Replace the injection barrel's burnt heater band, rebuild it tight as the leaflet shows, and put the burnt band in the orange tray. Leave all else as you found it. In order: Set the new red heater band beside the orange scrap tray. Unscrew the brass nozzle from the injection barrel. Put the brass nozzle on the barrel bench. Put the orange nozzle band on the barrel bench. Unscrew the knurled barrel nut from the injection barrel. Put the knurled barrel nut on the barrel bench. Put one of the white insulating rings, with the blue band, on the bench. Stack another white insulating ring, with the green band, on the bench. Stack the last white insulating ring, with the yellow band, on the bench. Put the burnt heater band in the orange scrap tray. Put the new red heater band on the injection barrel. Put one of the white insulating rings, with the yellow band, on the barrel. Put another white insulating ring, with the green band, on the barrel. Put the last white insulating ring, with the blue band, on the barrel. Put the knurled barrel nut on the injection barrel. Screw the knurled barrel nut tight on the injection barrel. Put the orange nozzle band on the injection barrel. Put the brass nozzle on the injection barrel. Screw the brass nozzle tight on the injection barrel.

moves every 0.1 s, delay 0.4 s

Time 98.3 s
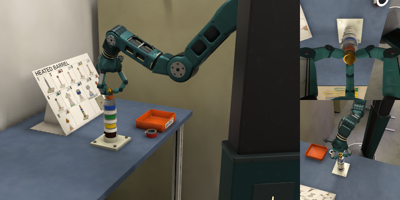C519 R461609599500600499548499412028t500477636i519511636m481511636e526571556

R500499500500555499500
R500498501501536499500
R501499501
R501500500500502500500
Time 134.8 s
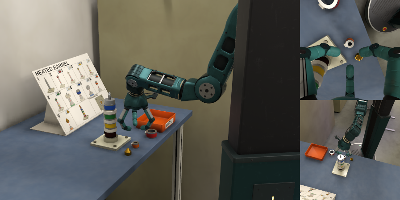C519 R486638588500600500512500401045t500469637i526515636m474515636e548586544

R464452515499516499500
R453472519499529499500
R452492519500535499500
R459504517501533500500
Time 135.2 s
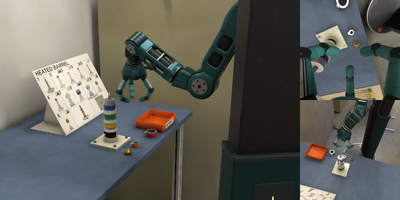C519 R483609589499600500521500402047t500468636i527516636m473516636e543583547

R475518511501529500500
R489528505500526500500
R498535501500525501500
R500534500501524501500
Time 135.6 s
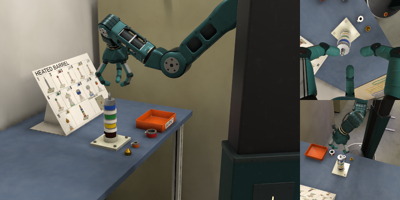C519 R465600596501600499482499402047t500468636i527516636m473516636e521568555

R500529500501520500500
R499521500500514500500
R499512500500508501500
hold
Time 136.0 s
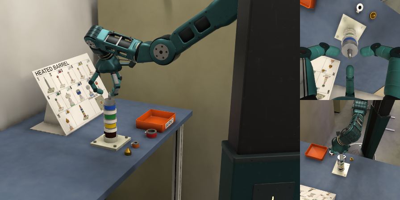C519 R460611598500600499447500415047t500468636i527516636m473516636e512558558

R501500500
hold
hold
hold
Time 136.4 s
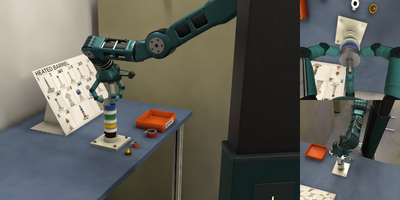C519 R460619598500600500433500426047t500468636i527516636m473516636e509553560

Rt500504500i496498500m504498500
hold
Rt500504500i496498500m504498500
Rt500505500i496498500m504498500
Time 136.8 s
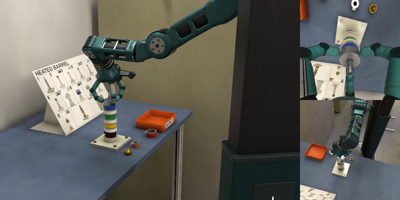C519 R460619598500600500433500426047t500468636i527516636m473516636e509553560

Rt500503499i496498498m504498498
Rt500507496i489494494m510494494
Rt500510493i485491489m515491489
Ri486492491m514492491
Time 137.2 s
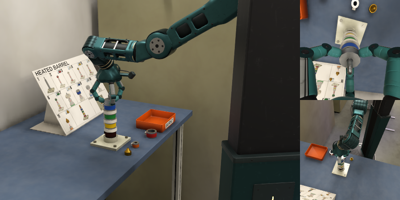C519 R460619598500600500433500426039t500473637i524514636m476514636e509553560

hold
R500499500500498500500
R500499500500496500500
R500499500500494500500t500510494i485492491m515491490
R500499500500483500500t500512493i483490489m517490489
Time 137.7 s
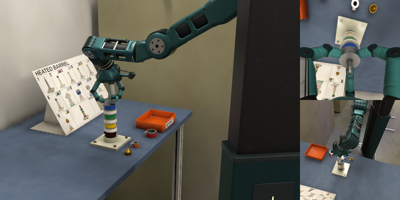C519 R460619598500600500433500426035t500474636i523513635m478513635e509553560

R500499500499465500500t500514492i481489487m519489487
R500499500500451500500t500514491i480489486m520489486
R500499500500445500500
R500499500500444500500
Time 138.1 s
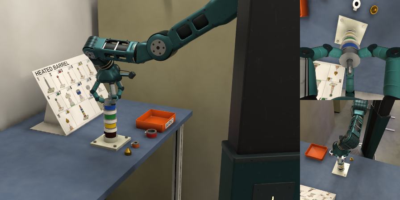C519 R460619598500600500438500422035t500474636i523513635m478513636e510555560

R500499500500444500500
R500499500500445500500i481489486m519489486
R500499500500445500500
R500499500500456500500
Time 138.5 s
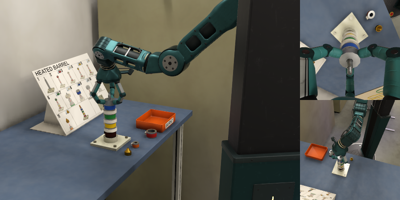C519 R460619598500600499501499400035t500474636i522513636m478513636e519566556

R499499500501477501500
hold
Rt500513492i482490487m518489487
hold
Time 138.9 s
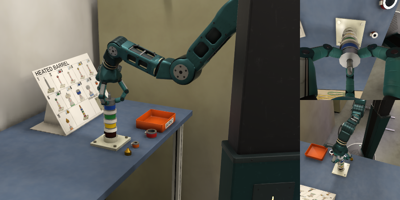C519 R460619598501600500570499429035t500474636i522513636m478513636e529574556

Rt500507496i490494494m510494494
R499499500500502499500t500500499i499500500m501500500
R499499500500504499500t500499500i501500500m499500500
R499499500500506500500t500498500i501501500m499501500
R500500500499518500500t500498500i501501500m498501500
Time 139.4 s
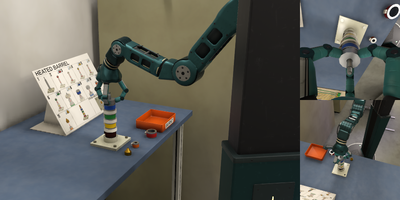C519 R460619598500600500578501438035t500474636i522513636m478513636e531575556

R501501499499538499500t500497500
R500501499500553499500i501501499m498501499
R500500500501559499500
R500500501500559499500i501500500m499500500
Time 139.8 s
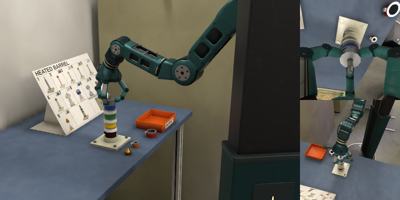C519 R460618598499600500574501433039t500473636i525514636m476514636e531575556

R500500500500559499500
R500500500500558499500
R500499500501555499500
R500499501501546499500
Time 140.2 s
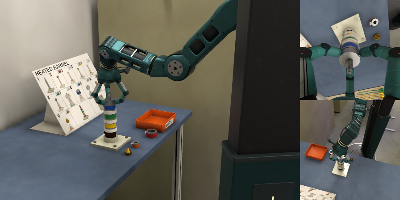C519 R460619598500600499510500401043t500470636i526515636m474515635e524570555

R501499501500527500500
hold
hold
hold
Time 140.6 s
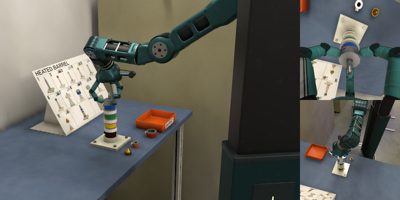C519 R460619598500600500436500423043t500470636i526515636m474515636e511556559

R500500500500499500500t500505500i497498500m503498500
R500500500500497500500i496498500
R500500500500495499500t500505500i496498500m504498500
R500500500500491499500t500499500i499499500m501499500
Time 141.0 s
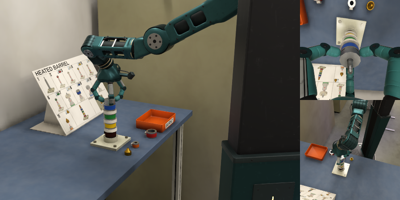C519 R460619598500600500425499433043t500470636i526515636m474515636e507550561

R500500499500474500500t500502498i495497497m505497497
R500501499500456501500t500506496i490494494m509495494
R501500500500445501500t500506497i492495495m507496496
R501500500500442500500i492495496
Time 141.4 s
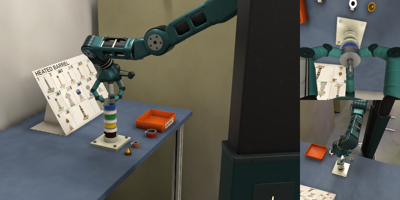C519 R460618598500600500429500430037t500474636i524514637m476514636e508551561

R501500500501441500500t500507497i491495495m508495496
R501500500501441500500
R500500501500441501500i491494494
R500500501500443500500i491494494
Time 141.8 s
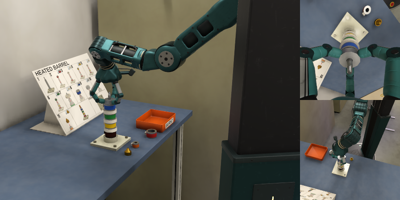C519 R460619598500600499482499402035t500474635i522513636m478513635e516563557

R500499501500462501500
R499499501500484501500
R499500501500497500500
hold
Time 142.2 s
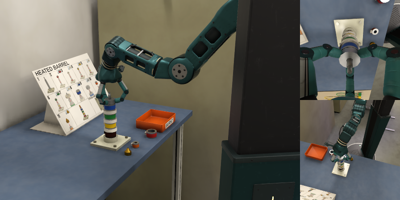C519 R460619598500600500561499421035t500474636i523513636m478513635e528573555

R500500500500500500500
hold
hold
hold
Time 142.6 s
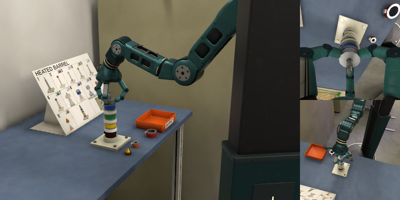C519 R460619598500600500578500438035t500474636i522513636m478513635e531575556

R499500500500502500500i492494495m507495496
R499500501500503500500t500503498i496497498m503498498
R499500501500505500500t500499500i500500501m500500501
R499500501500509499500i501501500m499500500
R500500501500527499500t500498500i502501500m499501500
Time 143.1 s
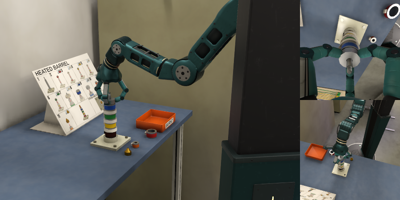C519 R460619598500600500578500438035t500474636i522513635m478513635e531575556

R500500500500546499500t500498500i502501499m498501499
R499500500500557500500t500498500
R499500500500559500500
R500500500500559500500t500499500
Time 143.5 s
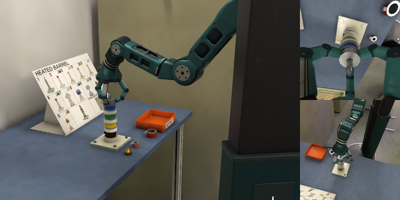C519 R460618598500600500573500432038t500473636i523514636m477513636e530574556

R500500500501559499500
R500500500501556499500i500500501m499500501
R499499500500552500500i501500501
R500499501500537500500
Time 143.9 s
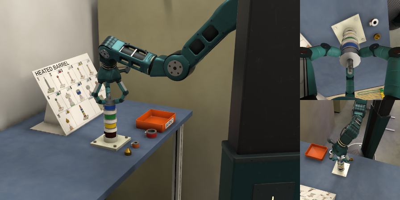C519 R460619598500600499511499401042t500470636i525515635m475514635e522569555

R501499501500518499500
hold
Rm499500500
Rt500502500i499500500m501500500
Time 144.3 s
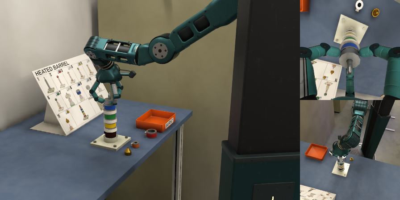C519 R460619598500600500437500423043t500470636i526515636m475515636e510555560

R500500500500499500500t500505500i496498500m504498500
R499500500500497500500
R500500500500496500500t500504500i496498500m500500501
R500500500500494501500t500500499i498499499m502499499
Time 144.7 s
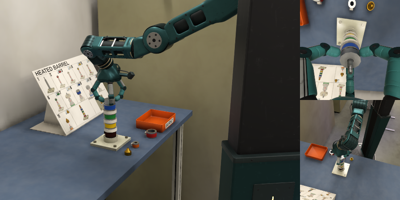C519 R460619599500600500425500434043t500470636i526515636m474515636e507549561

R500500500500479501500t500503498i494496496m506496496
R500500500500460500500t500504497i492495495m509495495
R500500500500447500500m507496496
R500500500500443500500t500506498i492495496m507496497
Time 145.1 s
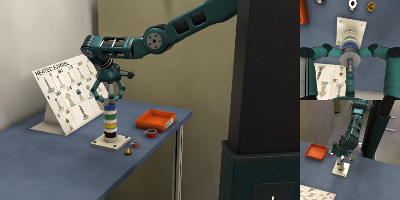C519 R460618599500600500427500431038t500474636i524514637m476514637e507550561

R501500500500441500500i491494495m508495496
R501500500500441500500t500507497i489494494m509495495
R500500500500441500500t500508497m510494495
R500500500500441500500
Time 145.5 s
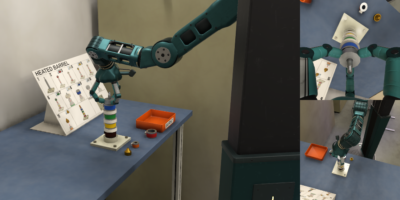C519 R460619598500600499467500406035t500474635i523513636m478513635e515562557

R500499501501456501500
R500500501501478501500
hold
hold
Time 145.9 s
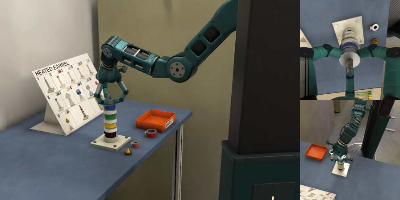C519 R460618598501600499547499412035t500474636i523513636m478513636e527572555

Rt500507496
R500500501499501500500t500503498i495497497m505497497
R500500501499503500500t500499500i500500501m501500500
R499500501500505499500i501501500m499500500
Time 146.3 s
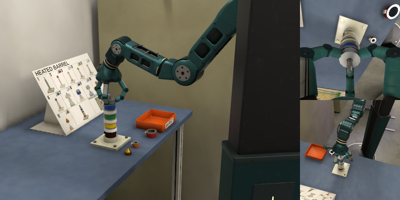C519 R460618598500600501578500438035t500474636i522513636m478513636e531575556

R500500500500510499500t500498500i502501500m499501500
R500501500500527499500t500498500m498501500
R500501500500546500500t500497500i502501500
R499500500500557500500
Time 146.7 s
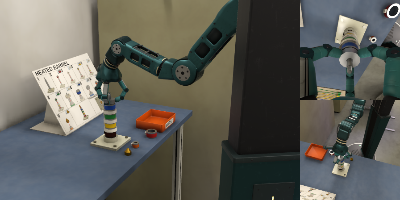C519 R460618598500600500577500436036t500474636i523513636m477513636e531575557

R499500500500559500500
R500499500500559499500m499501500
R500499500500559499500
R500499500501556499500
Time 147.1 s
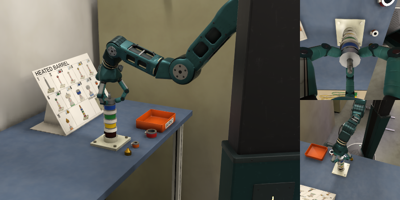C519 R460618598500600499550499413041t500471636i525514637m475514636e528573555

R500500500501552499500
R500500500500537500500
R500499501500518500500
R501500500
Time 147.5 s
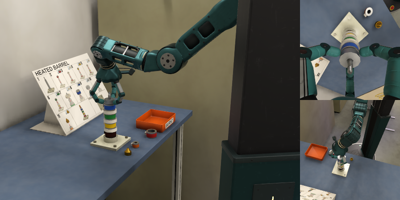C519 R460618598500600499469499405044t500470636i526515637m474515637e516563557

hold
Rt500502501i499499500m501499500
R500500500500498500500t500506501i495497500m504497500
R500500500500497500500
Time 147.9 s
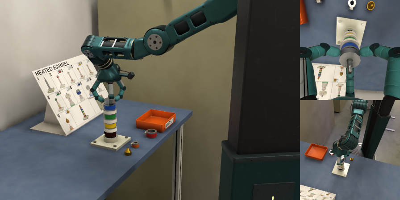C519 R460618598500600500425500434044t500470636i526515637m474515637e507550561

R500500500500496500500t500501500i499499500m502499500
R500500500500494500500t500501498i497498498m503498498
R500500500500480500500t500505496i492496495m508495495
R500500500499461500500t500507495i489494493m511494493
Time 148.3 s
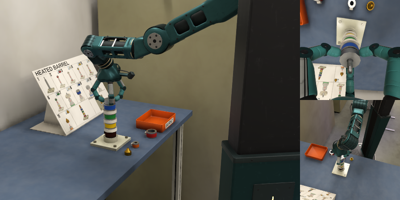C519 R460618598500600500426500433040t500472637i524514637m475514637e507550561

R501500500500447500500t500504497i493496495m507496496
R501499500500442500500t500504498i492496496
R501499500501441500500t500505498i491495495m507496496
R501499500500441501500t500506497i490494494m509495495
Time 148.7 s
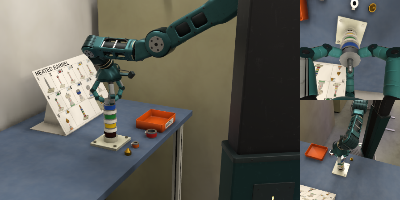C519 R460618598500600500435500424036t500474636i523513636m477513636e509554560

R501499500500441501500t500507497
R501499500500441501500
R500499501500455501500
R500499501500478501500
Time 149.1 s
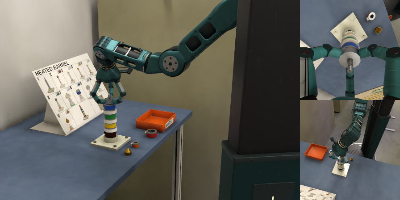C519 R460618598501600499508499400035t500474636i522513636m478513636e521568555

hold
hold
Rt500505497i492495495m508495496
R500499501500501500500t500503499i496497498m504498498
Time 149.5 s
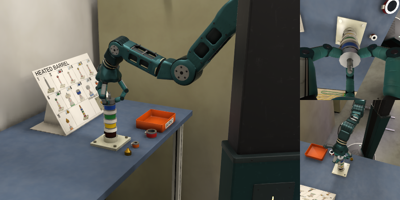C519 R460618598500600500575500434035t500474636i522513636m478513636e530575556

R500499501500502500500t500499500i499500500m501500500
R500499501500504500500i501500500m499500500
R500500500499510500500t500498500i501501500m499501500
R500500500499528499500t500498499i502501499m499501499
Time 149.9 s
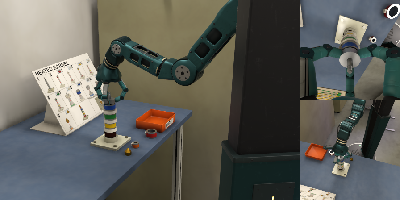C519 R460618598500600500578500437035t500474636i522513636m478513636e531575556

R500501500499546499500t500498499m499501499
R500500500500556500500t500498500
R500500499501559500500i501501500
R500500499501559499500
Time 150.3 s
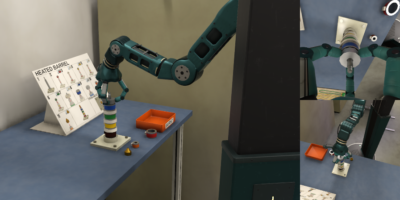C519 R460618598500600500571500429039t500472636i524514636m475514636e530575556

R499500500500558499500
R499499501500556500500m500500501
R499499501500553500500i501500501m499500501
R501500500500537499500
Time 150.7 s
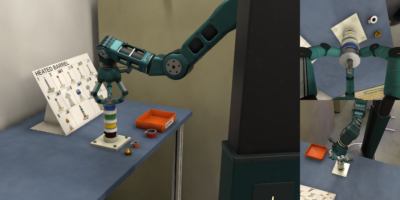C519 R460618598500600500500500400043t500470636i525515636m475515636e523569555

R501499500500517499500
hold
hold
R501500500500499500500t500502501i499499500m501499500
